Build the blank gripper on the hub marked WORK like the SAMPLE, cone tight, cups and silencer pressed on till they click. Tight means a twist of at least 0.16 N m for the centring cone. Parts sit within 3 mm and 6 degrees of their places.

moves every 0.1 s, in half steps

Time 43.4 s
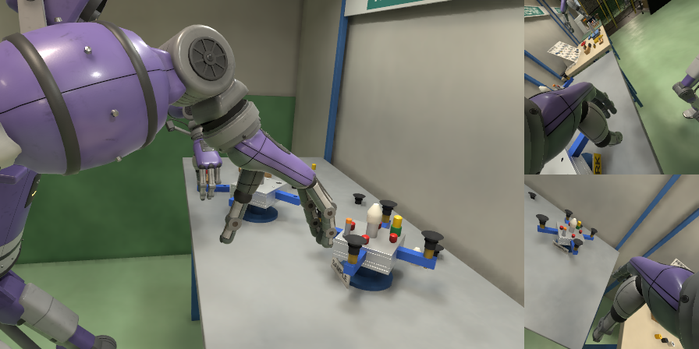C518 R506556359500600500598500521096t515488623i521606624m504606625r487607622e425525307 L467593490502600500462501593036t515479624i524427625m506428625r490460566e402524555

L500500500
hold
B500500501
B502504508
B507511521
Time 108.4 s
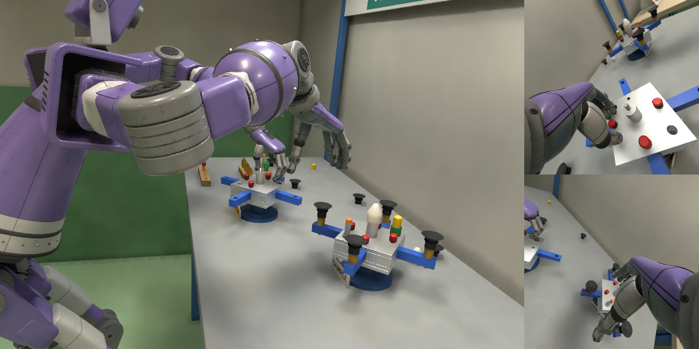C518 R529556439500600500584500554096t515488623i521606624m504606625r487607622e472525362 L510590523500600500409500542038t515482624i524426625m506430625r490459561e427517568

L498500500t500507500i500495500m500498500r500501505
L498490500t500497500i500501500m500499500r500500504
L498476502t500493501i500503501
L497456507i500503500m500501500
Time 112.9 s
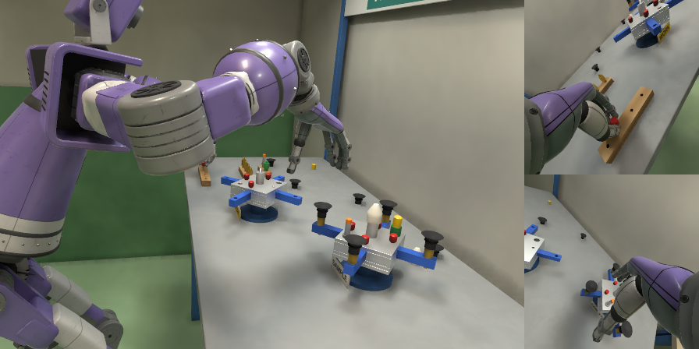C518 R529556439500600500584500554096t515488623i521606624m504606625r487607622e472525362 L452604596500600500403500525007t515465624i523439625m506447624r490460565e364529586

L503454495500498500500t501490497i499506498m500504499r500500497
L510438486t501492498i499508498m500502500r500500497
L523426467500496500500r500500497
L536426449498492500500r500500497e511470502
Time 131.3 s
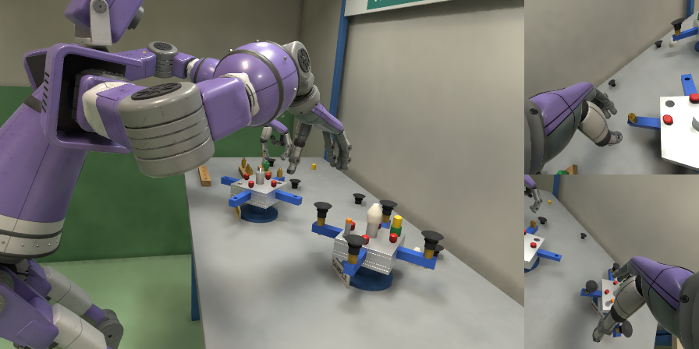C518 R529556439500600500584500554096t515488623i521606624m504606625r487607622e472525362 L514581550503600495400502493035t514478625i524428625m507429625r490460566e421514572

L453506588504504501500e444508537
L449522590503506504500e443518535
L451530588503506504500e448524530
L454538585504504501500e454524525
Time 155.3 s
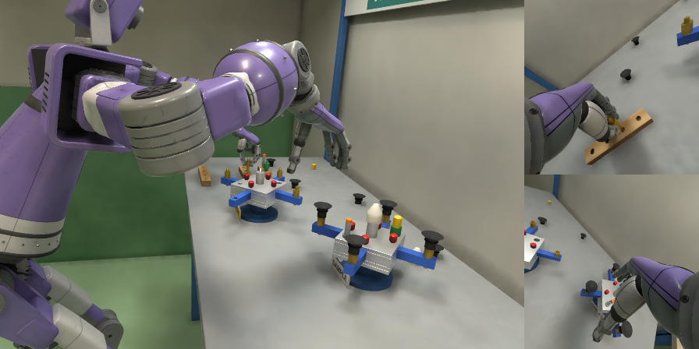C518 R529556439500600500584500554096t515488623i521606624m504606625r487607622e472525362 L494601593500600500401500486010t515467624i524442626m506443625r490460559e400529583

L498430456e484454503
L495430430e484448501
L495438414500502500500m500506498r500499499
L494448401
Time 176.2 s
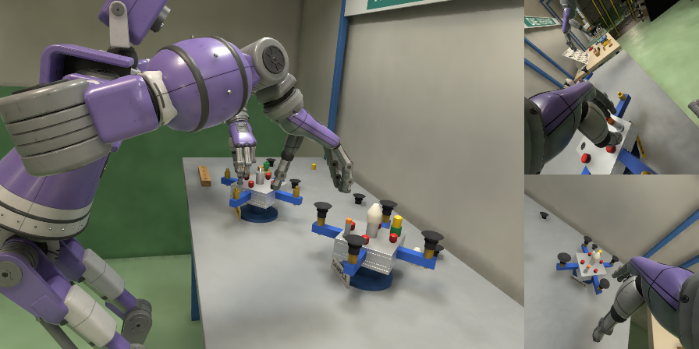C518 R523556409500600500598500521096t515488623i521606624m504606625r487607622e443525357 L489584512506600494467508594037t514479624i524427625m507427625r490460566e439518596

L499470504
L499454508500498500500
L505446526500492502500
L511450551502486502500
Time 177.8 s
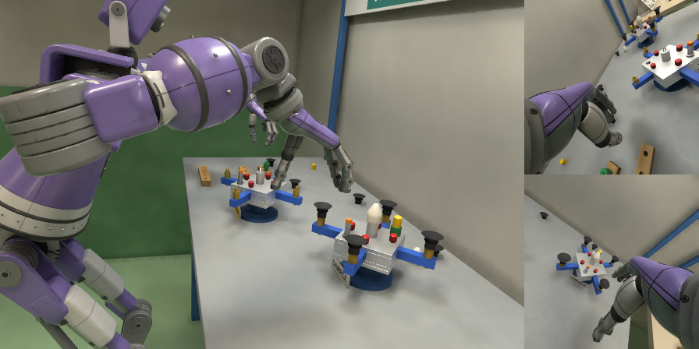C518 R523556409500600500598500521096t515488623i521606624m504606625r487607622e443525357 L505578581502600500413502550037t514479624i524427625m507427625r490460566e411522605

L524538597500472502500
L523544595500472502500
L524554591502472502500
L523562581502476502500
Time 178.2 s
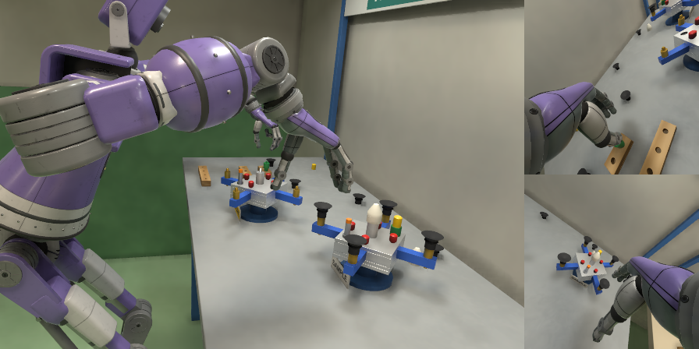C518 R523556409500600500598500521096t515488623i521606624m504606625r487607622e443525357 L510588601500600500405500532037t514479624i524427625m507427625r490460566e415524605

L516570564502482502500
L509572537502488500500
L505564515
L503550504e518510497
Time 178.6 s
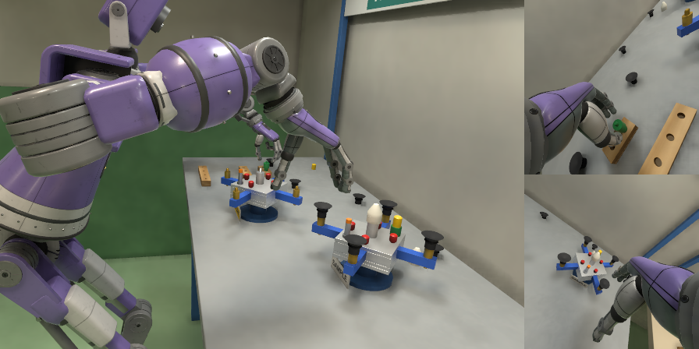C518 R523556409500600500598500521096t515488623i521606624m504606625r487607622e443525357 L511602608500600500403500525037t514479624i524427625m507427625r490460566e420528604

L502538500500500500500
L502524500
L500516500
L500506500
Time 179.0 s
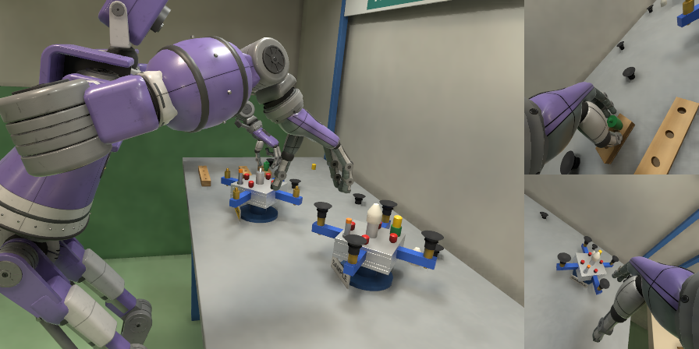C518 R523556409500600500598500521096t515488623i521606624m504606625r487607622e443525357 L512607608500600500403500524037t514479624i524427625m507427625r490460566e422530603

hold
hold
Lt501495500i500504500m500505500
hold
Li500504500m500505500
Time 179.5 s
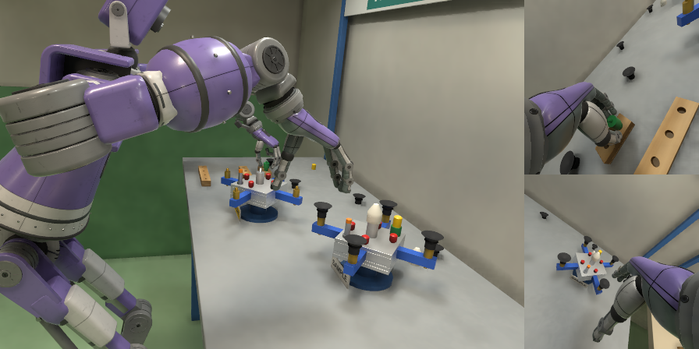C518 R523556409500600500598500521096t515488623i521606624m504606625r487607622e443525357 L512607608500600500403500525033t515477624i524429625m507429625r490460566e422530603

Lt500496500i500504500m500505500
Li500504500m500505500
Lt500497500i500504500m500505500
Lt500496500i500505500m500505500
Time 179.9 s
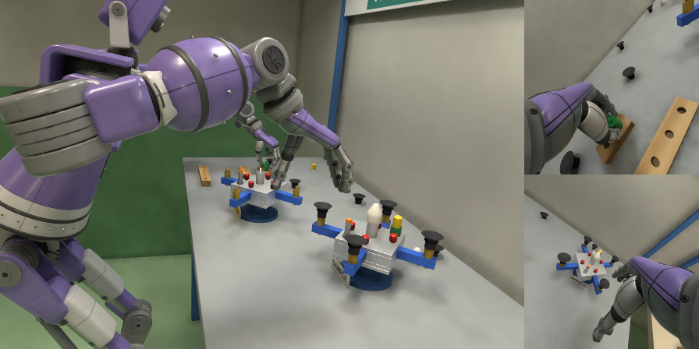C518 R523556409500600500598500521096t515488623i521606624m504606625r487607622e443525357 L512607608500600500403500525021t515472624i524435625m507436625r490460566e422530603

Lt500496500i500505500m500505500
Lt500501500i500505500m500506500
Lt500497499i500501499m500502499
Lt501490498i499502499m499503498r500500498
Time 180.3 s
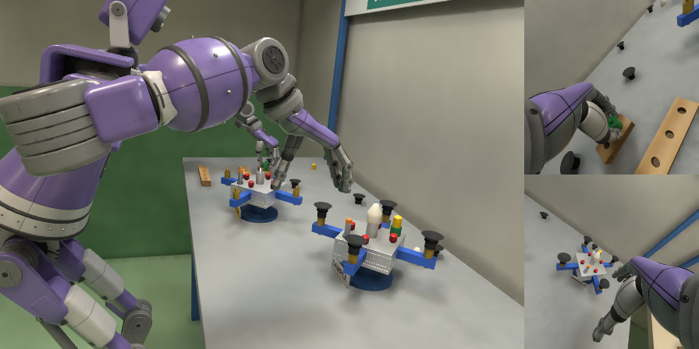C518 R523556409500600500598500521096t515488623i521606624m504606625r487607622e443525357 L512607608500600500403500525018t515472625i524439626m507441626r490460566e422530603

Lt501485496i499504498m499503497r500500497
Lt501489497i499504499r500500497
Li499506498m500505498r500500497
L500494500t500491498r500500497
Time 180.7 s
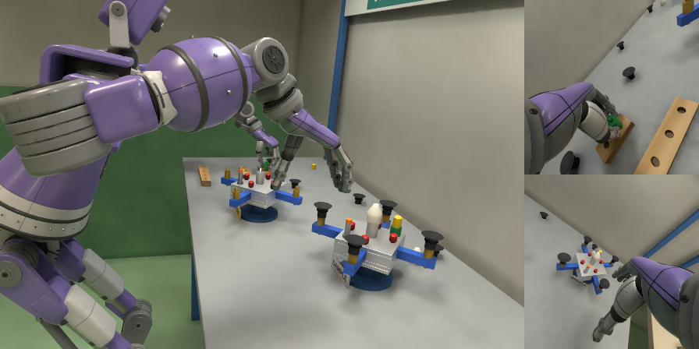C518 R523556409500600500598500521096t515488623i521606624m504606625r487607622e443525357 L512607608500600500403500525016t515469624i524437625m506440625r490459562e422530603

L500486500r500500497
L500468498
L501448494t501489497r500499497
L502432475
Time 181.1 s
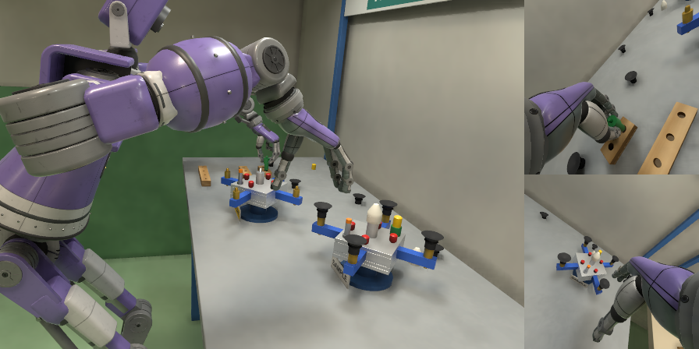C518 R523556409500600500598500521096t515488623i521606624m504606625r487607622e443525357 L512600607500600500403500524016t515470624i523438625m506440625r490459559e420528604

L503426451
L505428426500498500500r500499498e486470502
L506436411t501488497i499506499m500505498e496470501
L507448405500498500500t501487496i499507498m500506498r500499499e505474495
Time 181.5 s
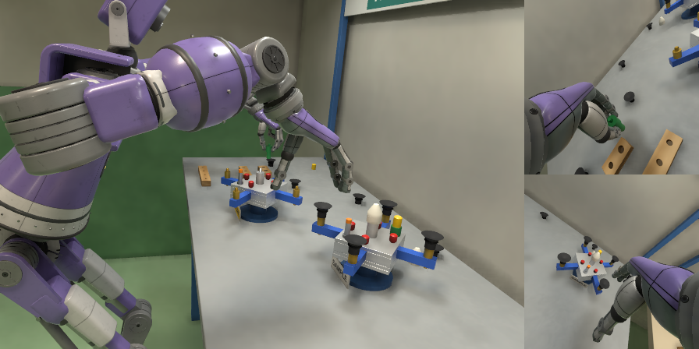C518 R523556409500600500598500521096t515488623i521606624m504606625r487607622e443525357 L512585594500600501403500524016t515469624i524438625m506440625r490458556e417522604

L508454397t501486496i499508498e513472494
L508462397498498500500
L506464395498496500500m500507497
L507468393
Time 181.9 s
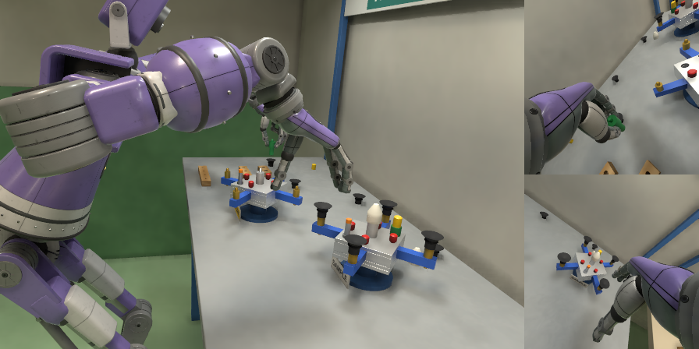C518 R523556409500600500598500521096t515488623i521606624m504606625r487607622e443526357 L514577572500600500402500522015t515469624i524438625m507440625r490457556e421517603

L509472391
L509476393498498500500e553466476
L507480393e559462469
L506482389500498500500
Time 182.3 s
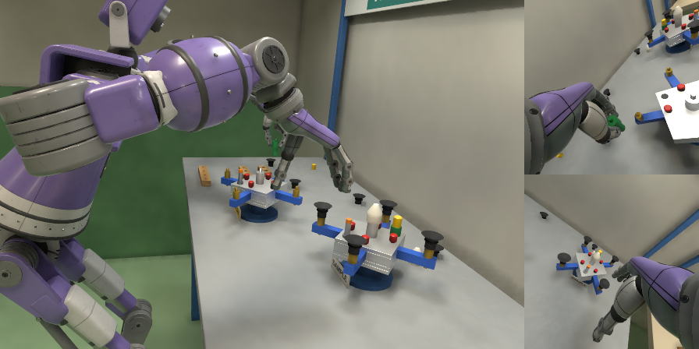C518 R523556409500600500598500521096t515488623i521606624m504606625r487607622e443525357 L516571548500600500402500520015t515469624i524438625m507440625r490457556e432509598

L507488391500496500500
L507494393
L506502399498498500500e568478447
L506512420
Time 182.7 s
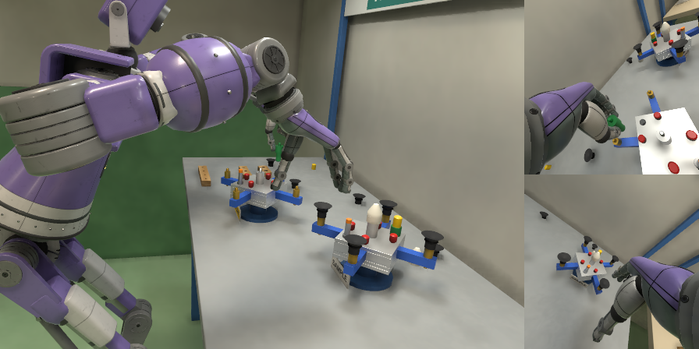C518 R523556409500600500598500521096t515488623i521606624m504606625r487607622e443525357 L517570526500600500402500518015t515469624i524438625m507440625r490457556e447504588

L504524440
L503530469
L500528490
L500518498
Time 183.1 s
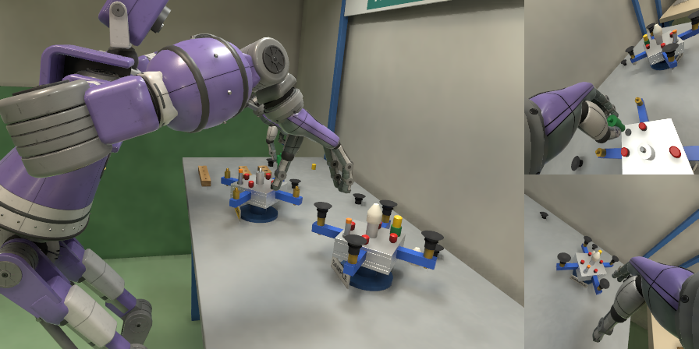C518 R523556409500600500598500521096t515488623i521606624m504606625r487607622e443526357 L518575518500600500402500518015t515469624i524438625m507440625r490457556e454506583

L498510500
L500502500
hold
hold
L500500502500498498500
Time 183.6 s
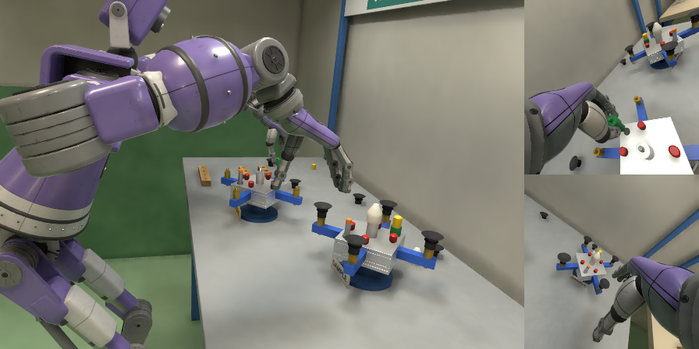C518 R523556409500600500598500521096t515488623i521606624m504606625r487607622e443526357 L518577517500600500402500518015t515469624i524438625m507440625r490457556e454507583

L502500502499498496500
L502504502499500496500
L500508502
L498510502
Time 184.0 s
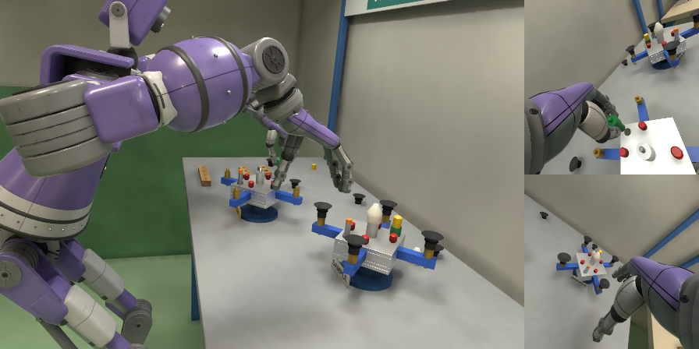C518 R523556409500600500598500521096t515488623i521606624m504606625r487607622e443526357 L518578518502600499402502518015t515469624i524438625m507440625r490457556e454508584

L500512500
L500512500
L500512500
L500512500
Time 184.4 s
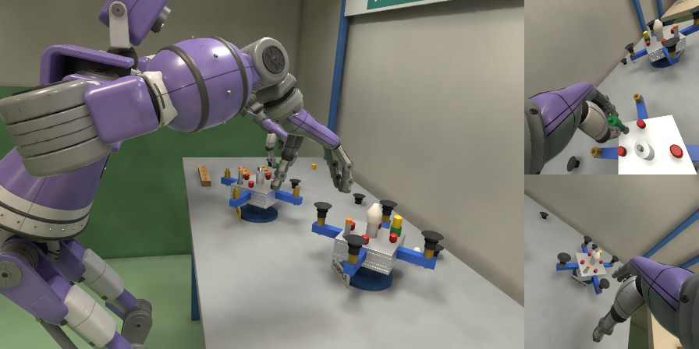C518 R523556409500600500598500521096t515488623i521606624m504606625r487607622e443526357 L518580518502600499402502518015t515469624i524438625m507440625r490457556e454509584

L500512500
L500512500e504502497
L500512500e504502497
L500510500e504504497
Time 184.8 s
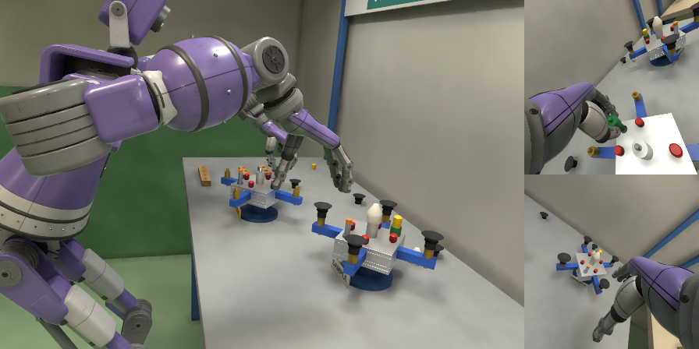C518 R523556409500600500598500521096t515488623i521606624m504606625r487607622e443525357 L518583518502600499402502518015t515469624i524438625m507440625r490457556e455510584

L500512500e505504495
L500512500e502502500
L500510500e502504500
L500512500e504512499
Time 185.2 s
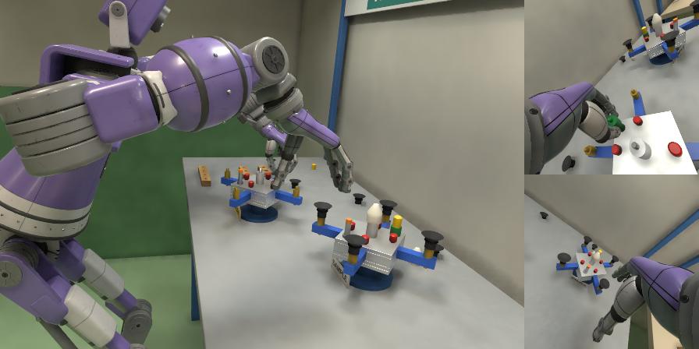C518 R523556409500600500598500521096t515488623i521606624m504606625r487607622e443525357 L518585518502600499402502518015t515469624i524438625m507440625r490457556e455511584

L500512500e504512499
L500512500e502506500
L500512500
L500510500
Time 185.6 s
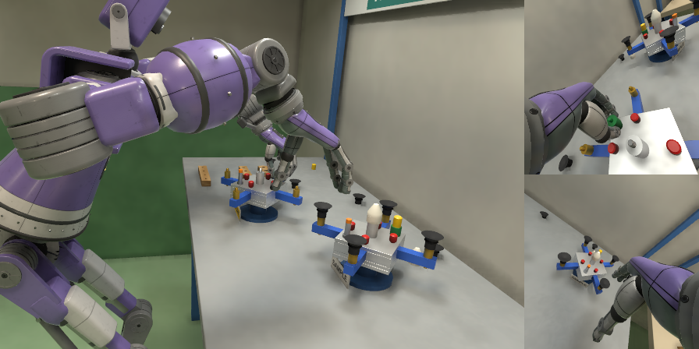C518 R523556409500600500598500521096t515488623i521606624m504606625r487607622e443526357 L518588518502600499402502518015t515469624i524438625m507440625r490457556e456513583

L500508500
L500512500
L500512500
L500510500
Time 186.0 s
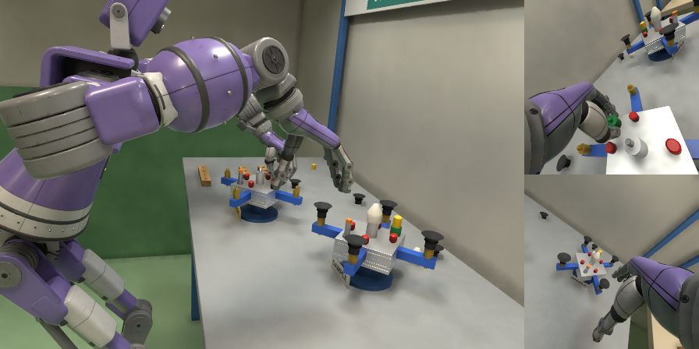C518 R523556409500600500598500521096t515488623i521606624m504606625r487607622e443526357 L518590518502600499402502518015t515469624i524438625m507440625r490457556e457514583

hold
L500500500
hold
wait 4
Lt502489497i499507498m499505498
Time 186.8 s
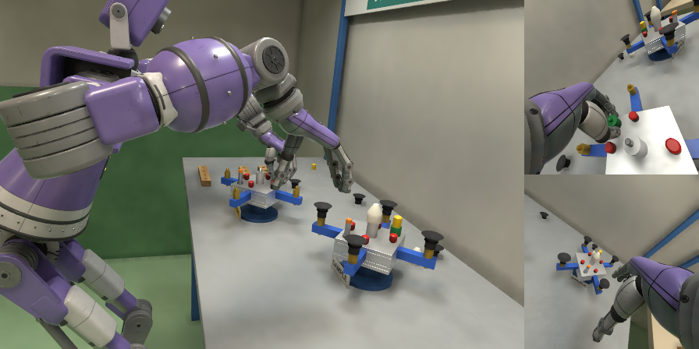C518 R523556409500600500598500521096t515488623i521606624m504606625r487607622e443526357 L518590518502600499402502518015t515469624i524438625m507440625r490457556e457515583

Lt501496499i500502499m500502499
Lt500501500i500499500m500499500
Li500499500
Lt500502500i500498500m500498500
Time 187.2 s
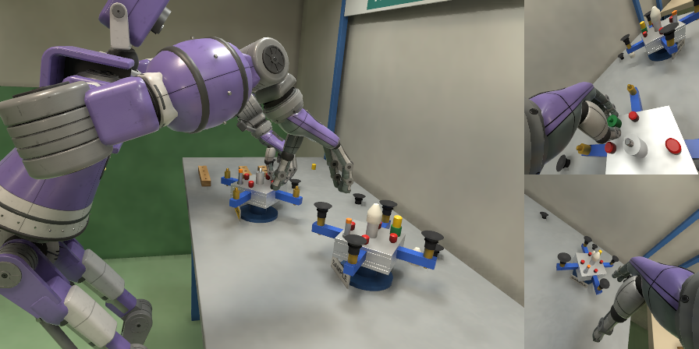C518 R523556409500600500598500521096t515488623i521606624m504606625r487607622e443526357 L518590518502600499402502518018t515471624i524437626m507439626r490457556e457515583

Lt500502500i500498500m500498500
Lt500505500i499495500m500494500r500500501
Lt500512500i499491500m500488500r500501505
Lt500518500i500488500m500485500r500501505
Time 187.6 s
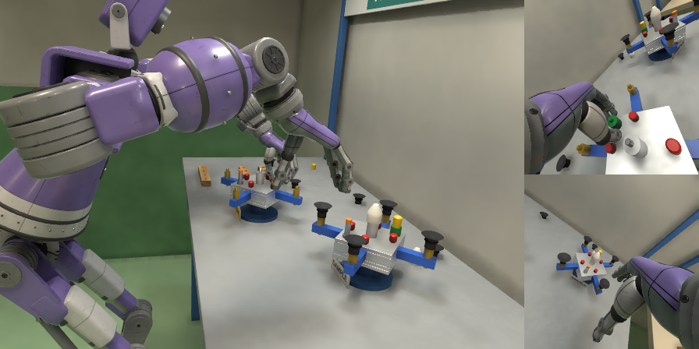C518 R523556409500600500598500521096t515488623i521606624m504606625r487607622e443526357 L518590518502600499402502518030t515476624i524431626m507432626r490458558e457515583

Lt500516499i500491500r500501505
Lt499512499m500495500r500501505
Lt500501500r500501504
Lt500495501r500501503
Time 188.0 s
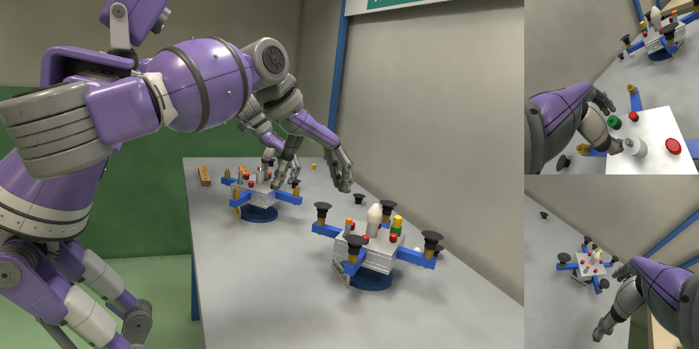C518 R523556409500600500598500521096t515488623i521606624m504606625r487607622e443526357 L518590518502600499402502518055t515492624i524422626m507421626r490459565e457515583

L500492500t500493501
L500480500t500495500
L500462502
L500448502500502500500
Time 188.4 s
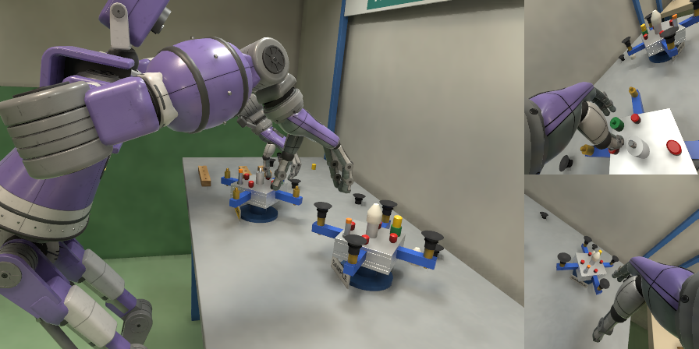C518 R523556409500600500598500521096t515488623i521606624m504606625r487607622e443526357 L518586518502600499402502518048t515485624i524422626m507421626r490460566e456512584

L507442503500512500500
L513448506500520500500
L518458507500524502500e488474500
L517466505500524502500e491476497
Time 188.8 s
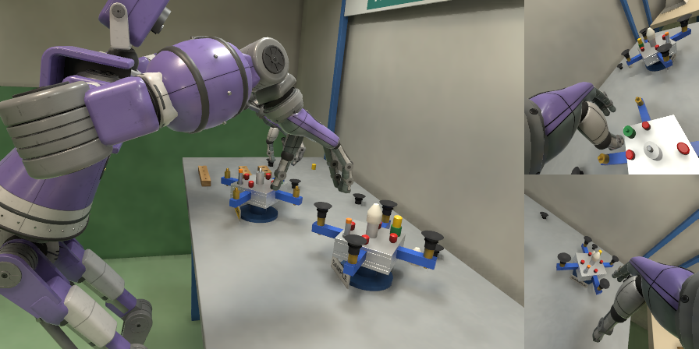C518 R523556409500600500598500521096t515488623i521606624m504606625r487607622e443526357 L520576519502600499404502528048t515485624i524422626m507421626r490460566e452507585

L513476504500518500500
L509486503500510498500
L504494501500506500500
L502498500500502500500
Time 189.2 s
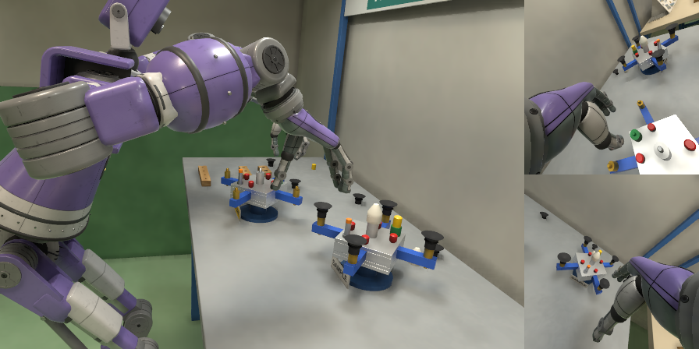C518 R523556409500600500598500521096t515488623i521606624m504606625r487607622e443526357 L522571519502600499408502539048t515485624i524422626m507421626r490460566e451505585

hold
hold
hold
B506498495
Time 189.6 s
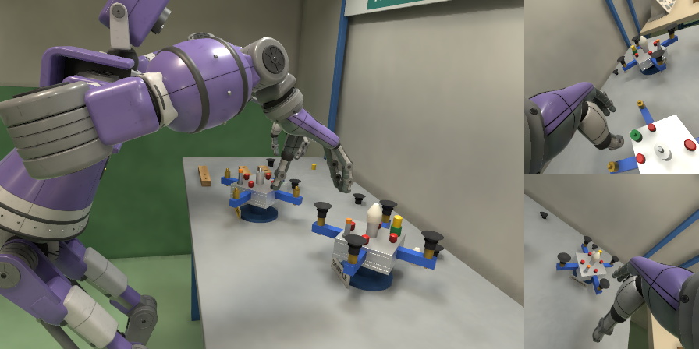C518 R523556409500600500598500521096t515488623i521606624m504606625r487607622e443526357 L522571519502600499408502539048t515485624i524422626m507421626r490460566e451505585

B516493485
B529488474
B540482464
L508504499 B549478456
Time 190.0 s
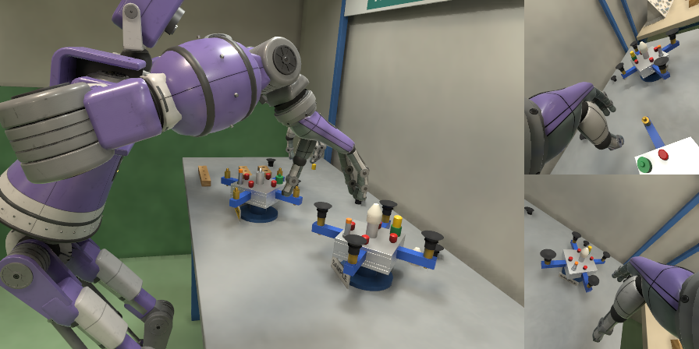C518 R529556399500600500599500515096t515488623i521606624m504606625r487607622e446526352 L536571509502600499411502545048t515485624i524422626m507421626r490460566e470505579

B555475449
B557474447
B558474446
B555475448
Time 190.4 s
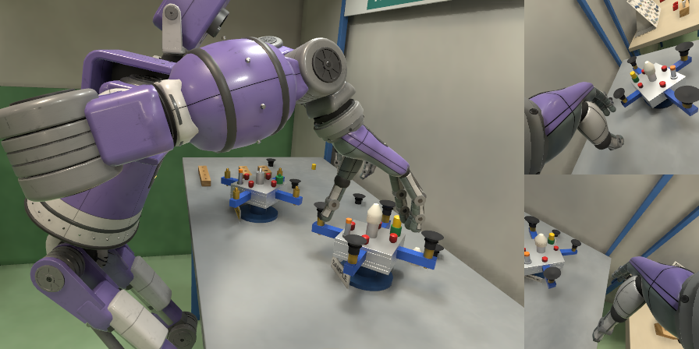C518 R541556373500600500600500499096t515488623i521606624m504606625r487607622e452526340 L565571481502600499419502558048t515485624i524422626m507421626r490460566e510505560

B550477454
B541481462
B530487472
B519492482
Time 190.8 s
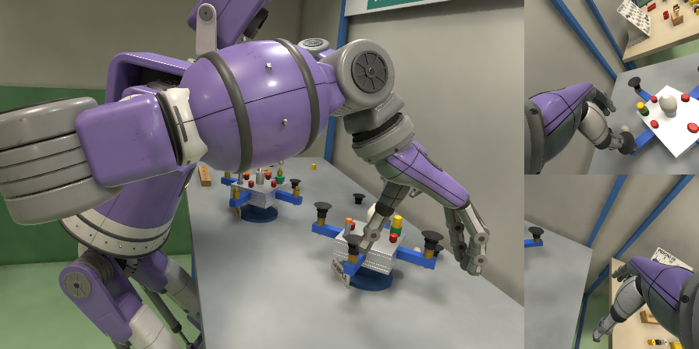C518 R548556352500600500599500487096t515488623i521606624m504606625r487607622e455526330 L585572456501600499426502568048t515485624i524422626m507421626r490460566e539505541

B507497493
hold
hold
hold
